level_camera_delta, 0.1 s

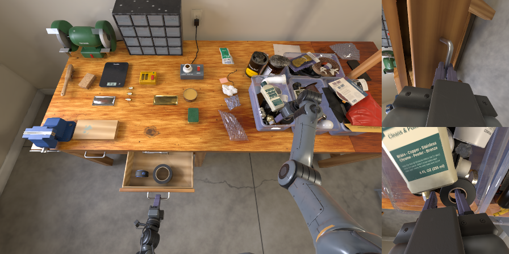R 500 780 383, -1 100 4, 96 0 27, 45. L -186 986 -20, 0 57 82, 0 82 -57, 10. Base. Head -8 67. Camera 1020, 0 92 39, 100 0 0

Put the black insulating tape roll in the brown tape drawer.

R500501498500500500460 L500501494499501500490 E501500
